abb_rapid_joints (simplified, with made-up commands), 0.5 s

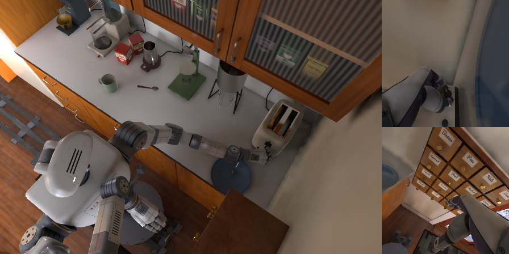R joints 124 3 -86 133 -90 94 -50, 289 50 345, 0 0 -100, 100 0 0, 96, tips 15 -12 123, 21 106 124, 4 106 125, -13 107 122, -28 104 102. L joints 4 33 9 76 -31 -25 21, 567 641 42, 27 75 -60, -92 1 -40, 9, tips 16 -29 125, 15 -64 126, 6 -43 74, -10 -40 66, -21 -39 59. Torso joints 850. Base. Camera 464 22 1376, -22 36 -91, 83 56 2
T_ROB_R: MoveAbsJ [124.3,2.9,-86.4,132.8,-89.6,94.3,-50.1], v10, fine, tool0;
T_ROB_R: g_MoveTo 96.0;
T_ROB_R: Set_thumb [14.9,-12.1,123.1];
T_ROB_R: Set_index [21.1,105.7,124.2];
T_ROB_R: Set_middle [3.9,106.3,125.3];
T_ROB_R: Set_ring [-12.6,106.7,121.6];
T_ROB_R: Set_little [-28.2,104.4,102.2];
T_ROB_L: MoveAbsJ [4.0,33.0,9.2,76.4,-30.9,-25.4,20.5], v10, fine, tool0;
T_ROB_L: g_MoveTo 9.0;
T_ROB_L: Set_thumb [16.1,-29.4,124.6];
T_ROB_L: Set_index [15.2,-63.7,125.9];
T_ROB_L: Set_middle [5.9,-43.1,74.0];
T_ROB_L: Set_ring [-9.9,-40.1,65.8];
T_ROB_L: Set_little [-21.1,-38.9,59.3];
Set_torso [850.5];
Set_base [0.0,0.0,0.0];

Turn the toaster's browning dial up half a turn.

T_ROB_R: MoveAbsJ [124.3,2.9,-86.5,132.7,-89.7,94.3,-50.2], v10, fine, tool0;
T_ROB_R: Set_thumb [14.9,-12.0,123.1];
T_ROB_L: MoveAbsJ [5.7,39.1,1.9,76.8,-19.6,-33.2,14.1], v60, fine, tool0;
T_ROB_L: g_MoveTo 0.0;
T_ROB_L: Set_thumb [16.2,-43.7,120.1];
T_ROB_L: Set_index [17.3,-50.2,121.0];
T_ROB_L: Set_middle [5.9,-43.2,69.3];
T_ROB_L: Set_ring [-9.8,-40.1,60.1];
T_ROB_L: Set_little [-20.1,-40.0,54.1];
Set_base [-0.1,0.0,0.0];
